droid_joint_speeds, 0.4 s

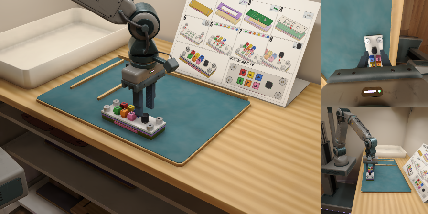R joints 36 19 1 105 0 57 -135, 444 -270 859, 0 0 -100, -99 -17 0, 34. Torso joints 345. Camera -167 -991 1428, 58 63 -52, 73 -68 0

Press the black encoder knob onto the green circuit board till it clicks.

[0.00, 0.02, 0.00, 0.02, 0.00, -0.05, 0.00, 1.00, 0.000]
